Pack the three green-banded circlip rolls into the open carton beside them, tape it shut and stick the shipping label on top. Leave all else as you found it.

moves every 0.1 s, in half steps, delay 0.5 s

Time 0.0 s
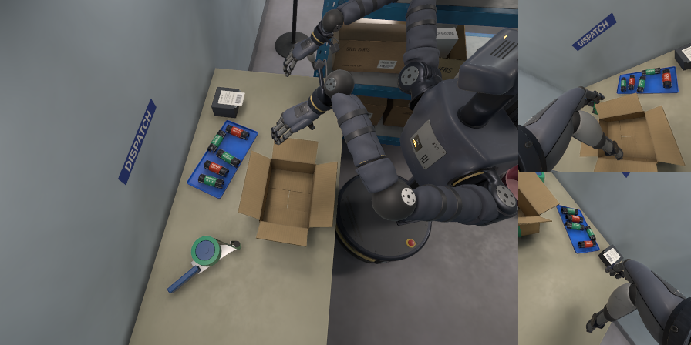C565 R533727471500600500402500483096t515488623i521606624m504606625r487607622l472604602e632663501 L519692377500600500599500517096t515512623i521394624m504394625r487393622l472396602e572664308

hold
R500496500 L500496500
R500486500e500488500 L500486500e500488500
R500474500e500472500 L502474499e499474498
R502462499e500460500 L502464499e499462498
R502454499e500456500 L501454497e500456500
R500444500e502456499 L499444498e504450503
R500450500e502458499 L500450500e504454503
R500460500e500462500 L500462500e500462500
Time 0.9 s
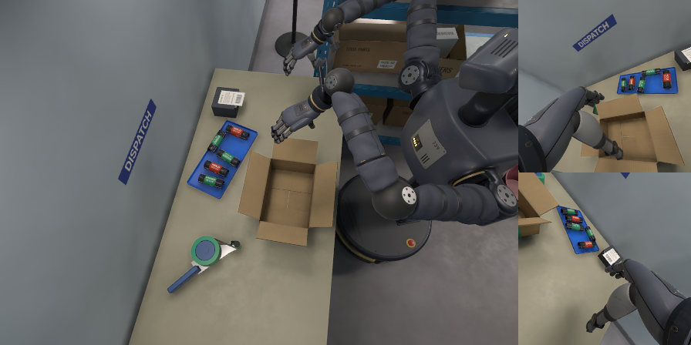C565 R533725471500600500402500483096t515488623i521606624m504606625r487607622l472604602e632663501 L519690378500600500599500517096t515512623i521394624m504394625r487393622l472396602e572663308

R500464500e500462500 L500464500e500462500
R500464500e500462500 L500462500e500462500
R502462499e500462500 L500460500e500462500
R502460499e500462500 L502460499e500462500
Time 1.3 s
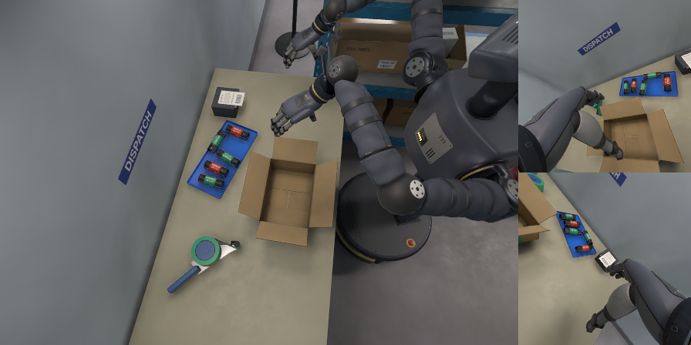C565 R533714471500600500401500483096t515488623i521606624m504606625r487607622l472604602e632653501 L519679377500600500599500517096t515512623i521394624m504394625r487393622l472396602e572653308

R500462500e500462500 L502462499e499462498
R500462500e498460501 L500464500e499462498
R499458498e500458500 L499460498e500458500
R499458498e500460500 L500460500e500460500
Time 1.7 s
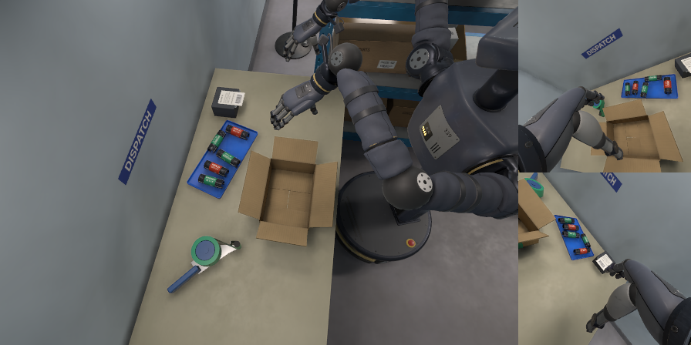C565 R533706471500600500402500483096t515488623i521606624m504606625r487607622l472604602e632645501 L519671377500600500599500517096t515512623i521394624m504394625r487393622l472396602e572645309

R502462499e500460500 L500460500e500462500
R502464499e500460500 L500462500e499462498
R500468500e498460501 L502468499e498464496
R500480500e498470501 L502480499e498474496
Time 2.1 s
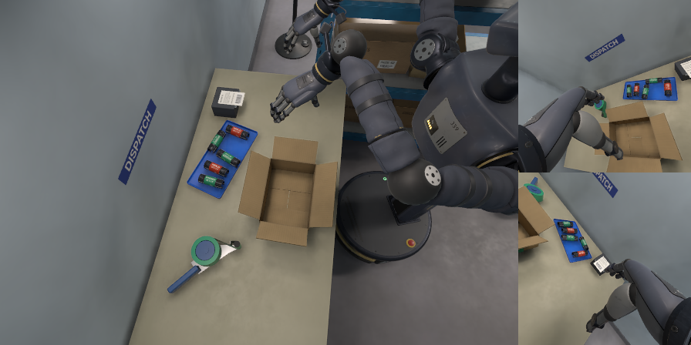C565 R533697471500600500402500483096t515488623i521606624m504606625r487607622l472604602e632636501 L519662377500600500599500517096t515512623i521394624m504394625r487393622l472396602e572636308

R500492500
hold
hold
hold
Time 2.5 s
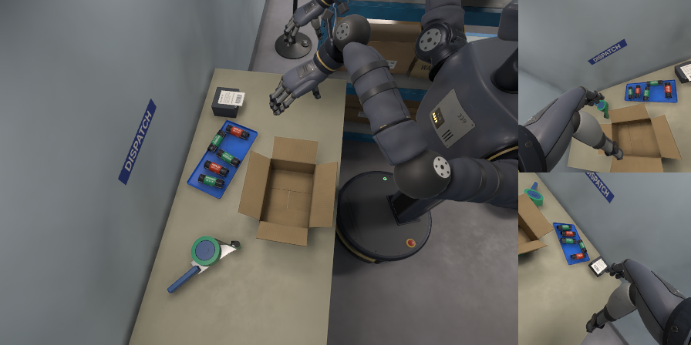C565 R534689471500600500402500483096t515488623i521606624m504606625r487607622l472604602e632627501 L519654377500600500599500517096t515512623i521394624m504394625r487393622l472396602e572628308

hold
B501500501
B508500510
B521500525
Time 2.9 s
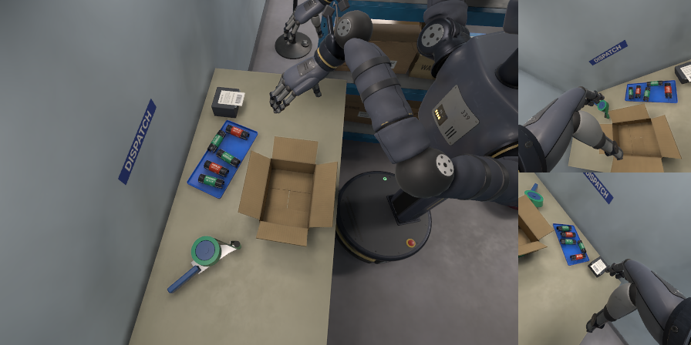C565 R533687471500600500402500483096t515488623i521606624m504606625r487607622l472604602e632624501 L519652377500600500599500517096t515512623i521394624m504394625r487393622l472396602e571624308

R493502495 L490502494 B535501541
R484504490 B546502555
B554503564
L493504490 B558504568
R502498495 B558504567
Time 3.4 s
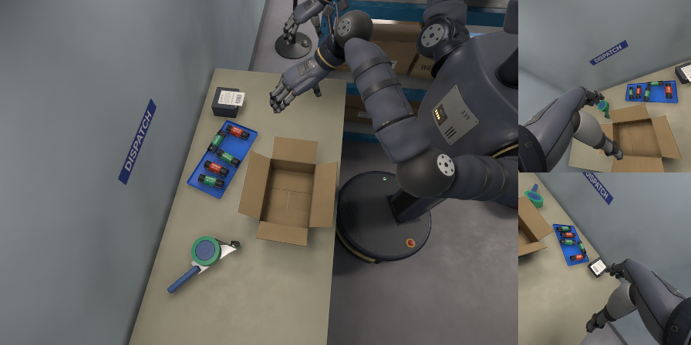C565 R532687470499600500402499482096t515488623i521606624m504606625r487607622l472604602e629624500 L519652376500600500598500518096t515512623i521394624m504394625r487393622l472396602e571624307

B554503562
B547502553
R506496503 B537502543
B524501529
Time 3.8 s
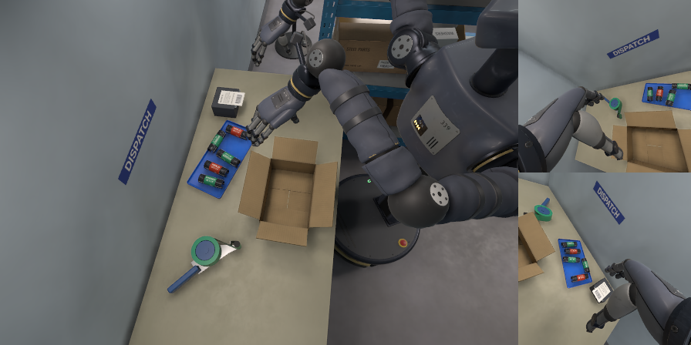C565 R499687445500600500406500467096t515488623i521606624m504606625r487607622l472604602e591624491 L500652350500600500594500533096t515512623i521394624m504394625r487393622l472396602e564624290

L508496507 B511501511
R510496511 L511494512 B503501496
B502501483
R504498507 B504500470
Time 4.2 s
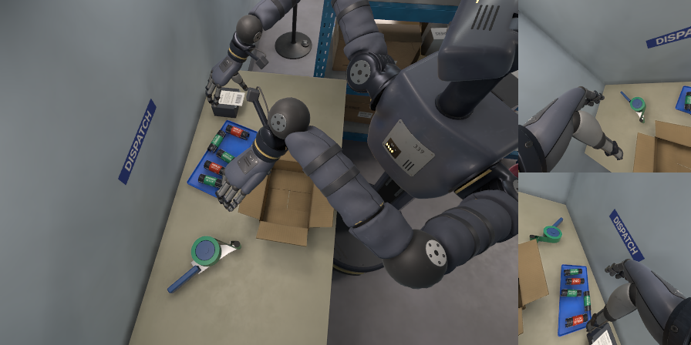C565 R465688407500600500414500449096t515488623i521606624m504606625r487607622l472604602e547624470 L484653314500600500586500550096t515512623i521394624m504394625r487393622l472396602e559624268

R496502502 B506500459
L491504496 B509500449
L496500500 B511500440
B512500432
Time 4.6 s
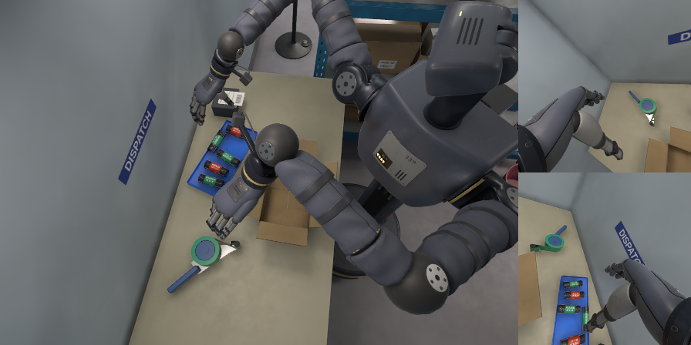C565 R458687396500600501416500445096t515488623i521606624m504606625r487607622l472604602e536624463 L481653304500600501584499554096t515512623i521394624m504394625r487393622l472396602e557624262

R505498504 B512500427
B513500423
L501500502 B513499421
B513499422
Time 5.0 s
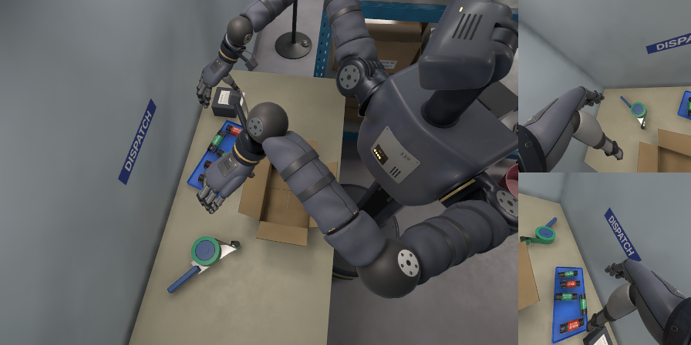C565 R462687413500600500411500455096t515488623i521606624m504606625r487607622l472604602e548624470 L474652319500600500590500545096t515512623i521394624m504394625r487393622l472396602e545624268

R500500500 B513499426
B512500431
B510500438
R501498497 B509500447
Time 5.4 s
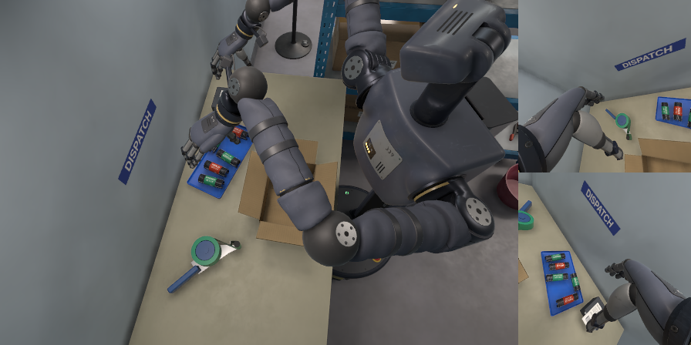C565 R473687441500600500403500475096t515488623i521606624m504606625r487607622l472604602e569624477 L465652346500600500597500524096t515512623i521394624m504394625r487393622l472396602e523624281

L502500495 B508500458
B506500469
R498500496 L497500495 B503500482
R498500496
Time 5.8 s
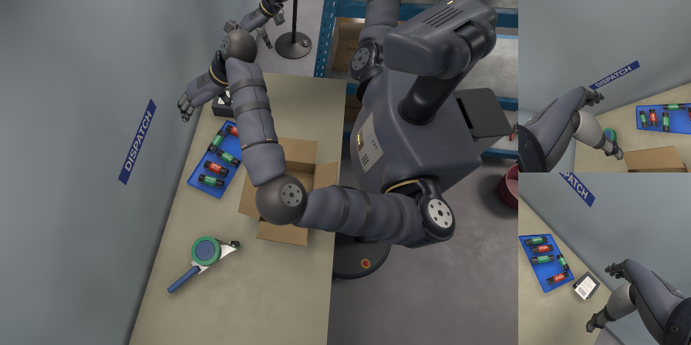C565 R490687466500600500400500497096t515488623i521606624m504606625r487607622l472604602e592624480 L461652376500600500600500502096t515512623i521394624m504394625r487393622l472396602e504624299

R498498496
hold
hold
L499500498
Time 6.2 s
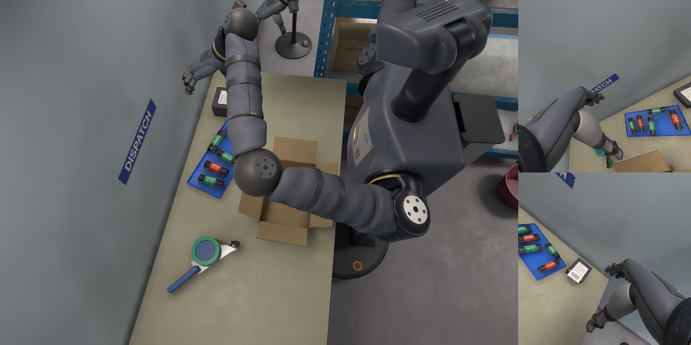C565 R503687479500600500401500511096t515488623i521606624m504606625r487607622l472604602e606624480 L463652393500600500599500489096t515512623i521394624m504394625r487393622l472396602e494624312

hold
hold
hold
hold
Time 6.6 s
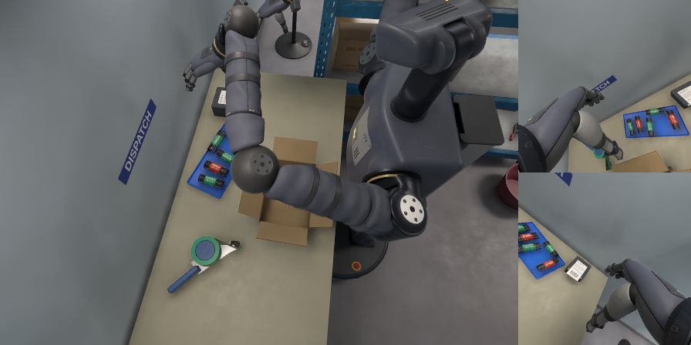C565 R504687480500600500401500512096t515488623i521606624m504606625r487607622l472604602e607624480 L463652394500600500599500488096t515512623i521394624m504394625r487393622l472396602e493624313

L503502501502500499500
L506506503503500494500
L510512506506502490500
L516518510511502486500
L523522513514502479500e492516493
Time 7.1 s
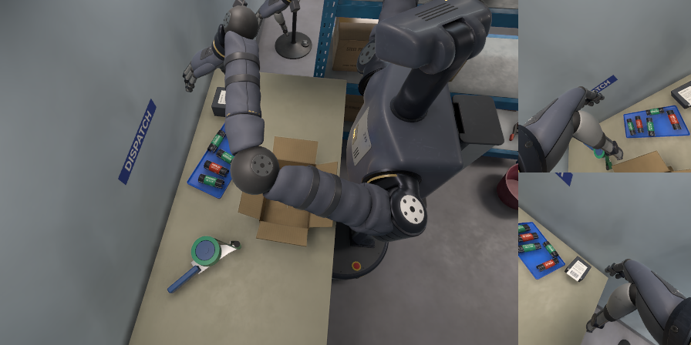C565 R504687480500600500401500512096t515488623i521606624m504606625r487607622l472604602e606624480 L463652394500600500599500488096t515512623i521394624m504394625r487393622l472396602e493624312

L529524517516504474500e492516493
L536526517518504470500e489524488
L544526520523502466500e486532487
L549524520524500460500e485536485
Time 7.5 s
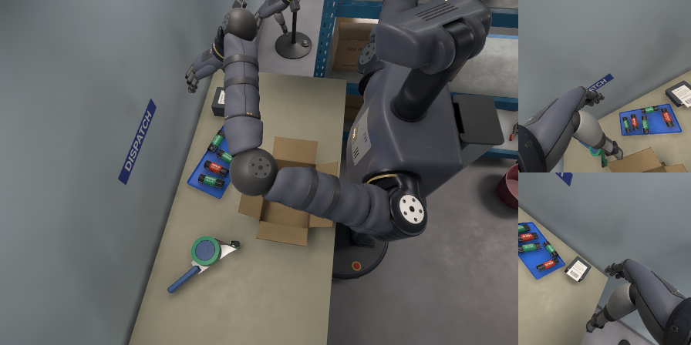C565 R504687480500600500401500512096t515488623i521606624m504606625r487607622l472604602e606624480 L465654395505600504599495487096t515512623i521394624m504394625r487393622l472396602e493626312

L554518521525500453500e485542485
L560512521529498447500e485548483
L564502519530496441500e486548478
L565492516530496437500e487552480
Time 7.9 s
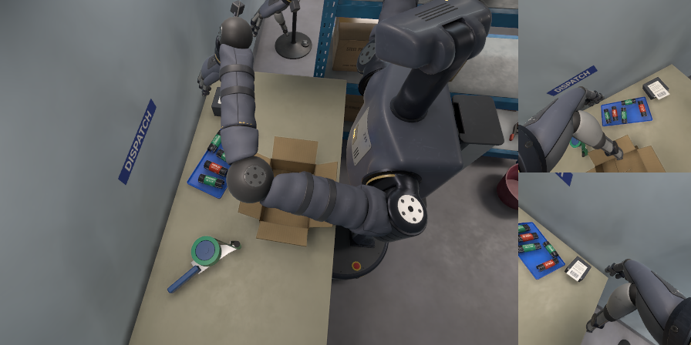C565 R504687480500600500401500512096t515488623i521606624m504606625r487607622l472604602e606624480 L473660400526595516596477483096t515512623i521394624m504394625r487393622l472396602e491630310

L564478510530494432500e489558474
L559466505529492426500e491564471
L550454497528490420500e493568474
L539440489525490415500e497570472
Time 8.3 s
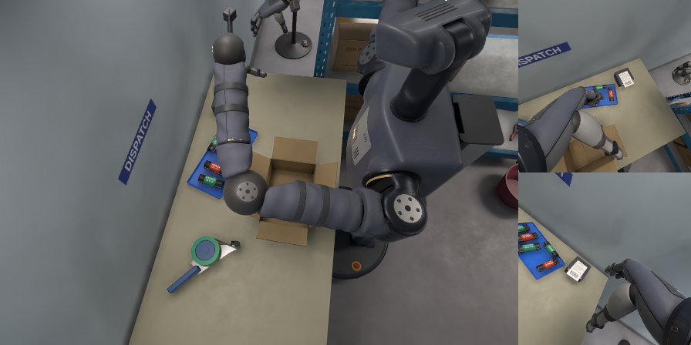C565 R504687480500600500401500512096t515488623i521606624m504606625r487607622l472604602e607624480 L486662405557574534582448476096t515512623i521394624m504394625r487393622l472396602e487639307

L524430481524492408500e501572468
L508426471523492405500e506576468
L486424460519492402500e511582465
L465424450516494397500e516580465
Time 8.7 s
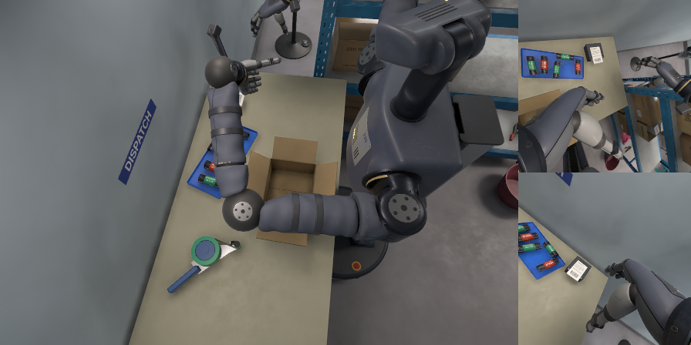C565 R504687480500600500401500512096t515488623i521606624m504606625r487607622l472604602e606624480 L501655408582527550547419465096t515512623i521394624m504394625r487393622l472396602e485651301

L447432442514498393500e522582464
L428444431513502392500e527580461
L411462424513506390500e533578460
L399482419511512391500e538576460
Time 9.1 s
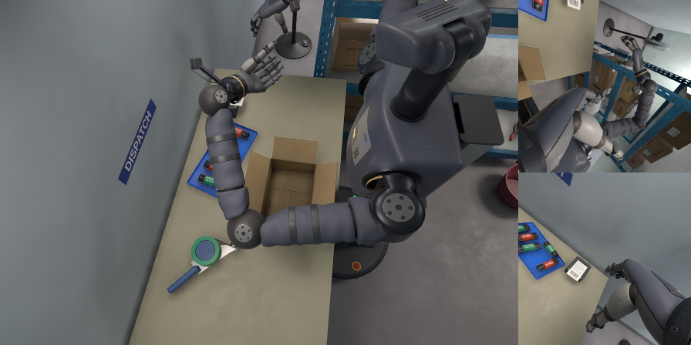C565 R504687480500600500401500512096t515488623i521606624m504606625r487607622l472604602e606624480 L504637403573460555490413451096t515512623i521394624m504394625r487393622l472396602e485667294

L393502416511516391500e543574462
L390524415512520388500e549572459
L393546416514524389500e555568458
L401566418515528391500e557564459
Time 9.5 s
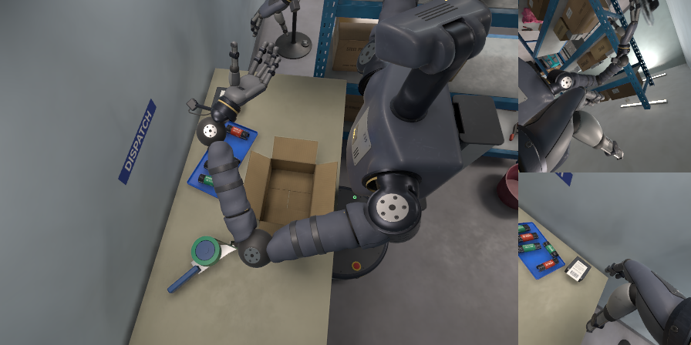C565 R504687480500600500401500512096t515488623i521606624m504606625r487607622l472604602e606624480 L489621390519415550433452444096t515512623i521394624m504394625r487393622l472396602e490684286

L415584423517530394500e562558459
L429598429518534396500
L445606434522536399500
L464610440523536402500e570542461
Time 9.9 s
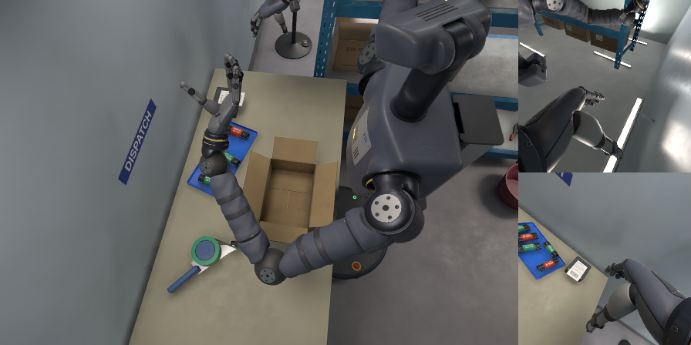C565 R504687480500600500401500512096t515488623i521606624m504606625r487607622l472604602e606624480 L463623371454424545415524454096t515512623i521394624m504394625r487393622l472396602e499699277

L481612447525538406500e571532459
L497614450526536407500e574528459
L509620448522530412500
L519622441511524422500
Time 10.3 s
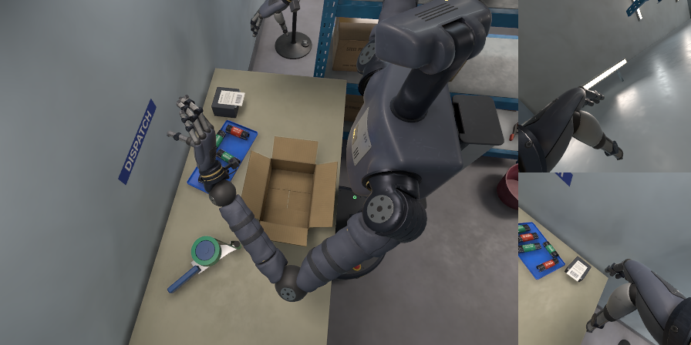C565 R504687480500600500401500512096t515488623i521606624m504606625r487607622l472604602e606624480 L444644355422470555452585479096t515512623i521394624m504394625r487393622l472396602e512711267

L524618433498514436500e585512460
L528612429488508450500e586514471
L536604427481508460500e582506471
L544594430478510466500e573494467
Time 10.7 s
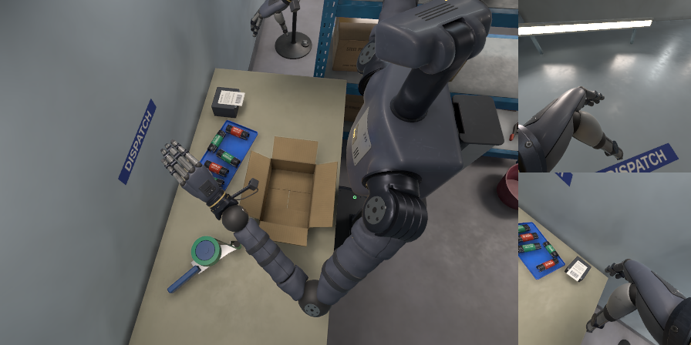C565 R504687480500600500401500512096t515488623i521606624m504606625r487607622l472604602e606624480 L442671344434512574519598501096t515512623i521394624m504394625r487393622l472396602e527718258

L554582434478512471500e568488467
L559570440480512474500e563482469
L562558445484514477500e558480472
L565548451486516478500e551476473
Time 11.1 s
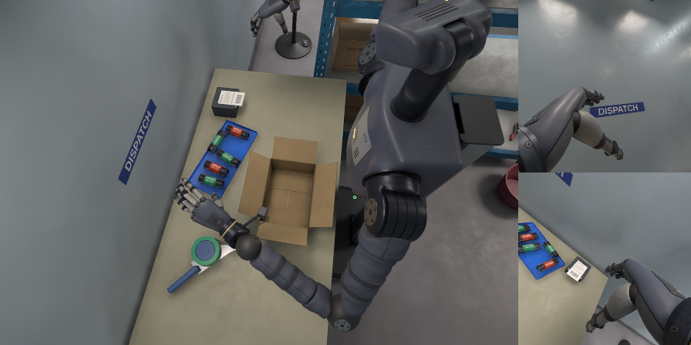C565 R504687479500600500401500512096t515488623i521606624m504606625r487607622l472604602e606624480 L448697330454540579560580495096t515512623i521394624m504394625r487393622l472396602e545721249

L565538455487516480500e547474473
L563530461488518481500e542474476
L560522464490518485500e535474480
L556516469491516487500e531474482
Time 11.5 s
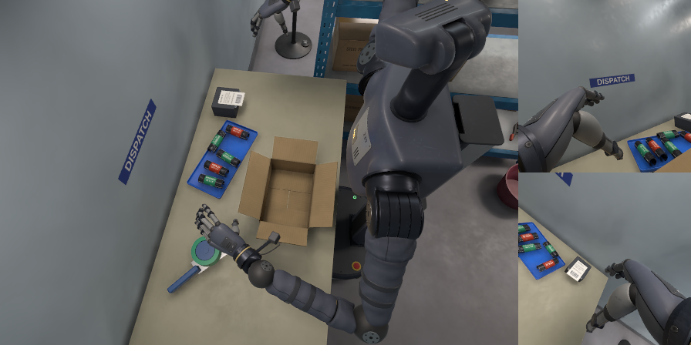C565 R504687479500600500401500512096t515488623i521606624m504606625r487607622l472604602e606624480 L461715316471559575574563478096t515512623i521394624m504394625r487393622l472396602e561719242

L553512472492516489500
L548508475494514489500
L541504479495512491500
L535502484495512491500
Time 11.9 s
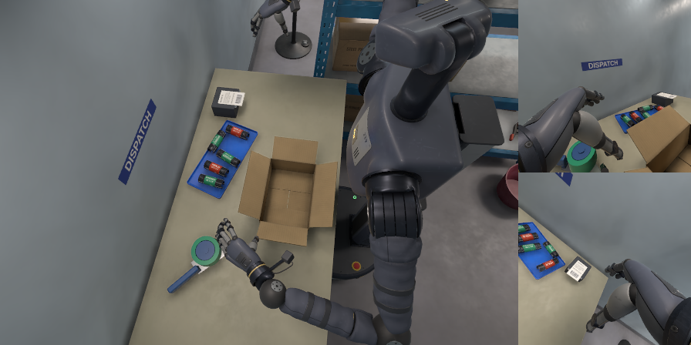C565 R504687479500600500401500512096t515488623i521606624m504606625r487607622l472604602e606624480 L476723306490569572579549464096t515512623i521394624m504394625r487393622l472396602e572714237

L529502487496510493500
L524502490497508495500
L517500493498506496500
L511498494499504498500
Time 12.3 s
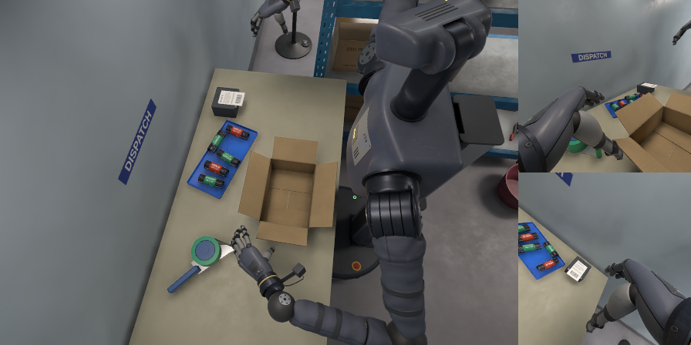C565 R504687479500600500401500512096t515488623i521606624m504606625r487607622l472604602e606624480 L488726300504573568578541453096t515512623i521394624m504394625r487393622l472396602e579709233

hold
hold
R498502496t500501500i500499500m500499500r500499500 L500504500t500499500i500501500m500501500r500501500
R490512485500494500500t500509501i500491501m500491500r500491500l500493504 L500516500t500496501i500505501m500505500r500505500l500503502
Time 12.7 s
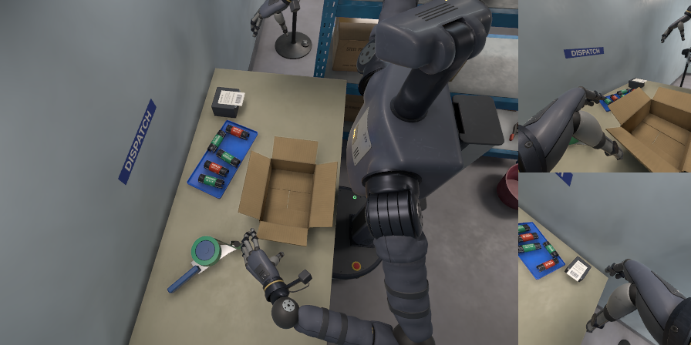C565 R504687479500600500401500512096t515488623i521606624m504606625r487607622l472604602e606624480 L494726297511574566576536447096t515512623i521394624m504394625r487393622l472396602e582706232

R480524470500488500500t500512501i500487501m500488500r500488500l500491505 L502528499t500495501i500506501
R468538451501482502500t500515501i500486501m500488500r500488500l501491504 L502530499500502500500t500492501i500507501m500505500r500505500l500503502e502506504
R458550436503476501500t500513500i500488500m500488500r500488500l501490504 L499528498i500506500m500505500r500505500l500504502e499504503
R451556428503474501500t500512500i500489500m500488500r500488500l500492502 L499520498t500495500i500505500m500505500r500505500
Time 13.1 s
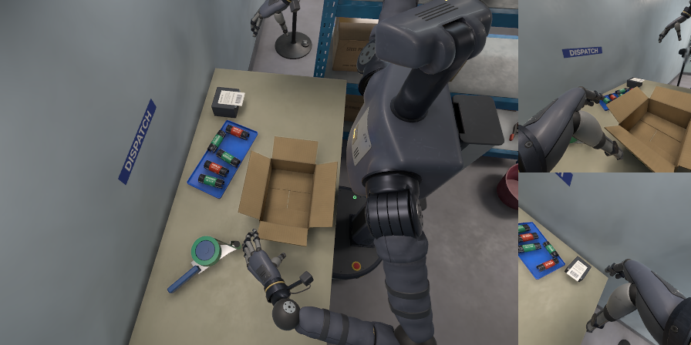C565 R504687479500600500401500512096t515488623i521606624m504606625r487607622l472604602e606624480 L495726296513574566576535445096t515512623i521394624m504394625r487393622l472396602e582705231

R451558428501474502500t500506500i500491500m500488500r500489500l500491501 L500510500t500496500i500504500m500505500r500505500l500503501
R458552436501474502500t500505500i500495500m500495500r500495500 Lt500495500i500505500m500505500r500505500
R465544446501478502500t500501500i500500499m500500499r500497500l500496500 Lt500495500m500505500r500505500l501500500
R466542448501480502500t500512499i500495499m500498499e445678499 Lt500495500i500504500m500505500r500505500l501506503
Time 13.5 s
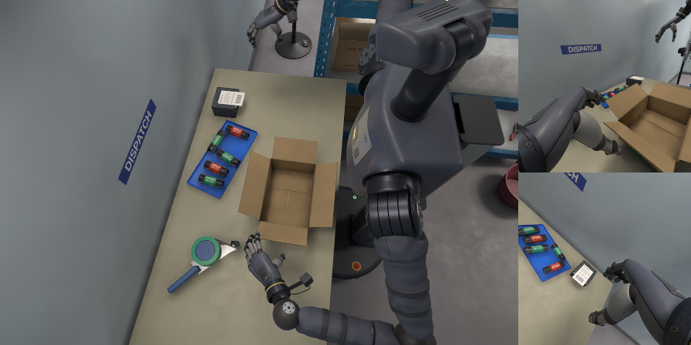C565 R499694471499600501400499501074t515503624i521590626m504593625r488593622l472594607e602627483 L496732296513574566575535445088t515504624i521403626m504400625r488399622l472399604e583706232

R459550438501478502500t500502500i500499500m500498500e431654480 Lt500495500i500505500m500505500r500505500l500515504
R450554425503474501500t501510499i500494500m500496500r500499500l500499500 Lt500495500i500505500m500505500r500505500l500503501
R450556420503472501500t500496500i500502500m500499500 Lt500496500i500505500m500505500r500505500l500502501
R450556422501472502500i500502500 L499502498t500496500i500505500m500505500r500505500l500505500
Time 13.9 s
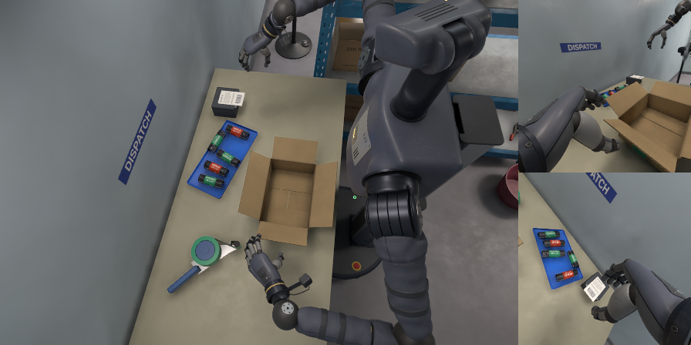C565 R489705457499600502402499481054t515512624i521580626m504581625r488582622l473584609e588649491 L496734296513574566575535445076t515499624i521409625m504406625r488406622l472403606e583707233

R452558426502472504500 Lt500496500i500505500m500505500r500505500l500507501
R453558427502472504500 Lt500496500i500505500m500505500r500505500
R453558427501472502500 Lt500496500i500505500m500505500r500505500l500503500
R452558426501472502500 Lt500496500i500505500m500505500r500505500l500504500
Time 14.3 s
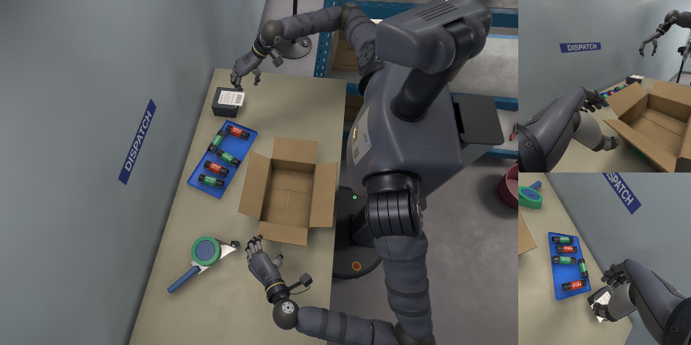C565 R479716443498600503406499465043t515520624i521576625m504579625r488580622l472582609e574683488 L496734296513574566575535445064t515493624i521415625m504413625r488412622l472411609e583707233

R452556426501472502500 Lt500496500i500505500m500505500r500505500
R452556426501474502500 Lt500496500i500505500m500505500r500505500l500503500
R453556427502474504500 Lt500496500i500505500m500505500r500505500l500504500
R453556427504472503500 Lt500496500i500505500m500505500r500505500
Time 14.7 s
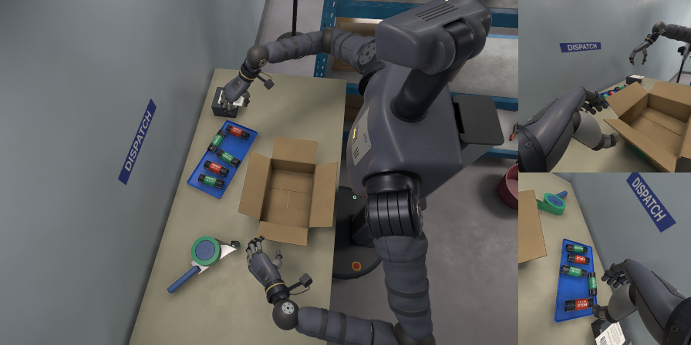C565 R468729426496600504416498445050t515514624i521579625m504579625r488580622l472582609e559698478 L496734296513574566575535445053t515488624i521421625m504419625r488419622l472417610e583707233

R451556428501472502500 Lt500496500i500505500m500505500r500505500l500504500
R451558427501474502500 Lt500496500i500505500m500505500r500505500l500504500
R452558426502474504500 Lt500495500i500505500m500505500r500505500l500504500
R453556427502472504500 Lt500495500i500505500m500505500r500505500l500505500
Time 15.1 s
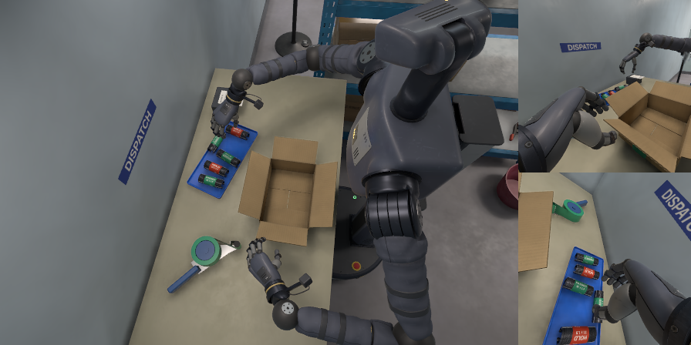C565 R458742410494600504430499429050t515514624i521579625m504579625r488580622l472582609e546707466 L496734296513574566575535445042t515483624i521427625m504425625r488425622l472422610e583707233

R455554431501474502500 Lt500495500i500506500m500505500r500505500l500505500
R458550436501476502500 Lt499495500i500506500m500505500r500505500l500505500
R468538451501482502500 Lt499495500i500506500m500505500r500505500l500506500
R480524470501488502500 Lt500495500i500506500m500505500r500505500l501506500
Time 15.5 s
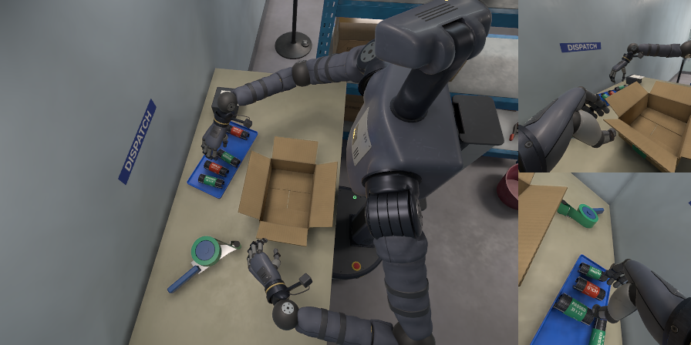C565 R447755394493600504446499416050t515514624i521579625m504579625r488580622l472582609e533711451 L496734296513574566575535445030t515479624i521434626m504432625r488431622l472427610e583707233

R491512487501494502500 Lt500495500i500506500m500505500r500505500l501506500
R495504496 Lt500495500i500506500m500505500r500505500l500506500
R499502498 Lt500495500m500505500r500505500l500506500
Lt500495500m500505500r500505500l500506500
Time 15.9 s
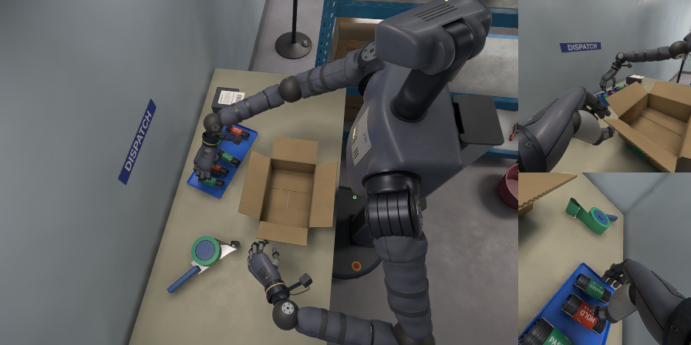C565 R437766379491600503463500407050t515514624i521579625m504579625r488580622l472582609e521710433 L496734296513574566575535445018t515472625i521441626m504438625r488438622l472433610e583707233

Lt500495500m500505500r500504500l500505500
Lt500494500
R500506500 Lt500494500
R500522496500498500500 Lt501493498i500504499m500502499
